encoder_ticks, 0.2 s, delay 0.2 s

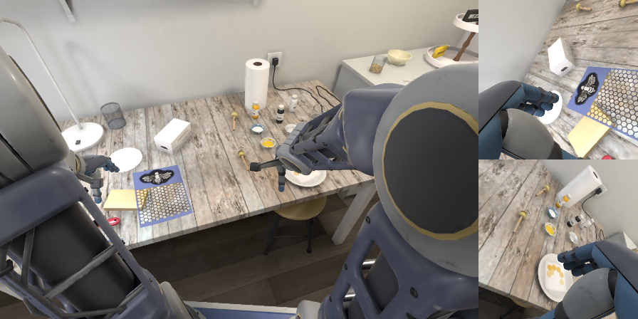R joints 6 0 15 139 -48 7 55, 578 -79 1004, 0 0 -100, 100 0 0, 81, tips 13 -10 103, 18 89 104, 3 90 105, -11 90 102. L joints 44 8 -5 130 63 31 -101, 523 366 997, 0 0 -100, -100 0 0, 81, tips 13 10 103, 18 -89 104, 3 -89 105, -11 -90 102. Torso joints 507. Camera 142 5 1500, 69 4 -72, 6 -100 0
2120,2044,2222,3629,1498,2128,2678,81,13,-10,103,18,89,104,3,90,105,-11,90,102,2549,2137,1995,3533,2767,2401,894,81,13,10,103,18,-89,104,3,-89,105,-11,-90,102,507

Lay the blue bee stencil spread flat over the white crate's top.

2121,2045,2222,3630,1496,2128,2679,81,13,-10,103,18,89,104,3,90,105,-11,90,102,2549,2176,2010,3510,2783,2426,829,81,13,10,103,18,-89,104,3,-89,105,-11,-90,102,507
